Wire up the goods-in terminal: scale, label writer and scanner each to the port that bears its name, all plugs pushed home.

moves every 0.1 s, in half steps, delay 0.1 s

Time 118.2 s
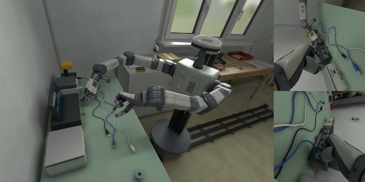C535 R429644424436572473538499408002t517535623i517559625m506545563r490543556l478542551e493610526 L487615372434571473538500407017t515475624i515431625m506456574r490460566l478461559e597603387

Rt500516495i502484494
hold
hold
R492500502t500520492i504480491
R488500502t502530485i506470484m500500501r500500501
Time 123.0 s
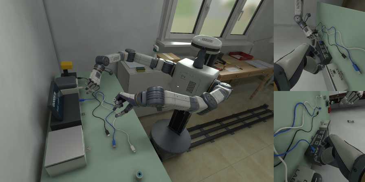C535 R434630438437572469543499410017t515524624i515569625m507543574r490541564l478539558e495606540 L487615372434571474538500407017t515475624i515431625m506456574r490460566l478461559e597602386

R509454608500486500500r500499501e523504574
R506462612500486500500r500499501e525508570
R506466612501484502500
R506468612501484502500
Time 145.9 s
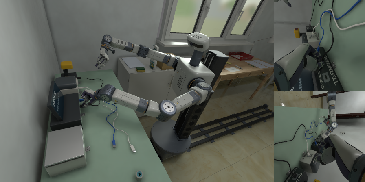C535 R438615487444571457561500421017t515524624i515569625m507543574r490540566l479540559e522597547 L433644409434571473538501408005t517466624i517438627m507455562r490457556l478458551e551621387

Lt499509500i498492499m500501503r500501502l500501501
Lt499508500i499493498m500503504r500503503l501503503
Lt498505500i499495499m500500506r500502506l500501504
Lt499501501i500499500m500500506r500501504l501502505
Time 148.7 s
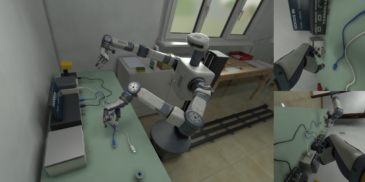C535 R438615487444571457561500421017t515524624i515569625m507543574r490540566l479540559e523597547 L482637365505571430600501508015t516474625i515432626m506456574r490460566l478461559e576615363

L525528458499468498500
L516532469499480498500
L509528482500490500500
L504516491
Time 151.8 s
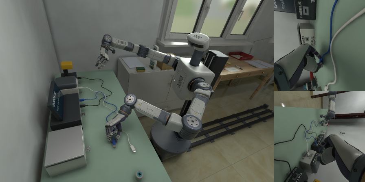C535 R439615487444571457561500421017t515524624i515569625m507543574r490540566l479540559e522597547 L486654358517570431597500524001t515464622i516440623m506456569r490460561l480461555e577622363

Li502513496m500500497l500500498
Lt501488496m500500497r500499497l500499498
hold
Lt502487496i502514496m500499498l500499499
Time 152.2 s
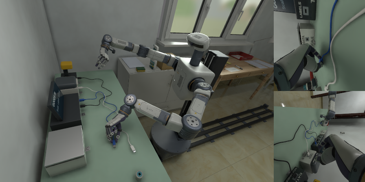C535 R439615487444571457561500421017t515524624i515569625m507543574r490540566l479540559e522597547 L486654359517570431597500524001t515464623i516441624m506456565r491459558l479460553e577622363

Lm500499498r499499499l500499499
L499502498500502500500
L501492497500508500500
L502478499500516500500t502485495r500498499l500499499
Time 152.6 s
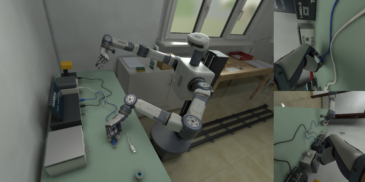C535 R439615487444571457561500421017t515524624i515569625m507543574r490540566l479540559e522597547 L486654359516570431597500523002t515465623i516441624m506455563r490458556l478459551e577622363

L502468499500524500500t501488496i502511496
L501466502500532500500t501494499i501506498e535478480
L498468501500538500500t501496499i501504498e541482479
L496470502500538500500
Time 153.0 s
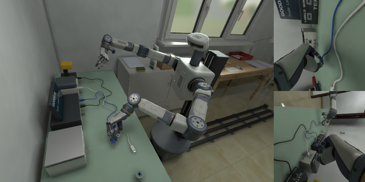C535 R438615487444571457561500421017t515524624i515569625m507543574r490540566l479540559e523597547 L486648359504570429600500505003t515465623i516441625m506455563r490457556l478458551e584619359

L492474502500538500500
L489478501502538499500t500494499i500506499
L486482498502538499500
L484486499501538502500t500493498i501507498
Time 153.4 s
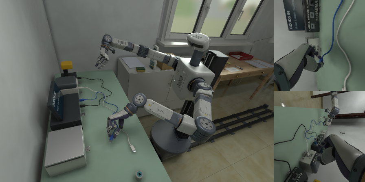C535 R438615487444571457561500421017t515524624i515569625m507543574r490540566l479540559e523597547 L483643359485571431598499478003t515465624i516440625m506455563r490457556l478458551e590618356

L481492498501538502500t501491497i502510497
L480494497500538500500t501490496i502511496
L479496495500538500500t501488496i502513496
L478498498500538500500t501486496i502514495
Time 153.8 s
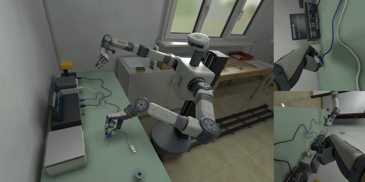C535 R438615487444571457561500421017t515524624i515569625m507543574r490540566l479540559e523597547 L479641359467570437588499453002t515465623i516440625m506455562r490457556l478458551e593617355

L478502496501538502500t501485495i502516494
L478504493501538502500t502485495
L478504491500538500500t502487495i503514494
L477506490500538500500t501489496i502512495
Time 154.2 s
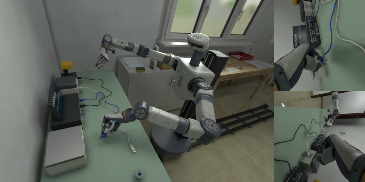C535 R438615487444571457561500421017t515524624i515569625m507543574r490540566l479540559e522597547 L474641358452571448573500432002t515464624i516441625m506455562r490457556l478458551e593618355

L475506491500538500500t501494498i501507498
L474506489500540500500t500495499i500505499e468502512
L471506488500540500500e456504519
L472506485500536500500t501494498
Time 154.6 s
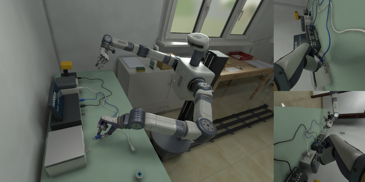C535 R438615487444571457561500421017t515524624i515569625m507543574r490540566l479540559e523597547 L468643356440571463552500415003t515465624i516440625m506455562r490457556l478458551e586619358

L475508491500526500500t501493498i501508498
L480508492498514501500
L488504495
hold
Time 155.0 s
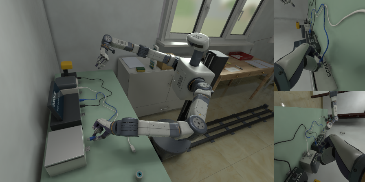C535 R438615487444571457561500421017t515524624i515569625m507543574r490540566l479540559e523597547 L463644355434571473538500408002t515465624i516440625m506455562r490457556l478458551e579621362

hold
hold
hold
L494498497501504497500
L488498495503506496500
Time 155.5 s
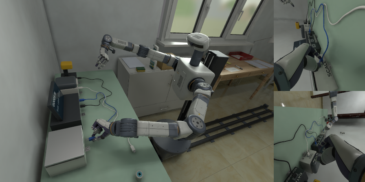C535 R438615487444571457561500421017t515524624i515569625m507543574r490540566l479540559e522597547 L463644355435571473538500408002t515465624i516440625m506455562r490457556l478458551e578620362

L487498496
L491500496502502499500
L491500496
L488500495
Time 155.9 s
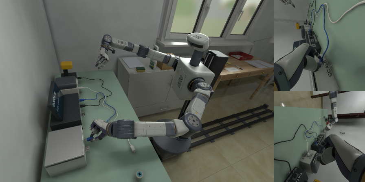C535 R438615487444571457561500421017t515524624i515569625m507543574r490540566l479540559e523597547 L461644354435572476535501407002t515465624i516440625m506455562r490457556l478458551e574620365

L486500494
L486500491
L489502492t499492498i502510497
Lt498494498i501508497
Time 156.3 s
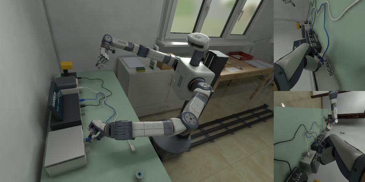C535 R439615487444571457561500421017t515524624i515569625m507543574r490540566l479540559e523597547 L458644353435572476535501406002t516465624i516440625m506455562r490457556l478458551e570619367

L496502497t499493498i502509497
Lt499491497i502511496
Lt499489497i502512496
Lt500487496i502514495
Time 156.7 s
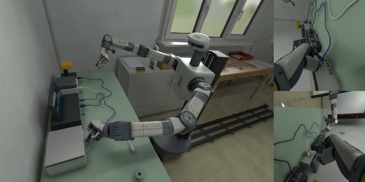C535 R439615487444571457561500421017t515524624i515569625m507543574r490540566l479540559e523597547 L458644352435572476535501406002t516465624i517441625m506455562r490457556l478458551e570619367

Lt500485495i502515494
Lt500484494i502517493
hold
Lt501475489i504525488m500500501r500500501l500500501
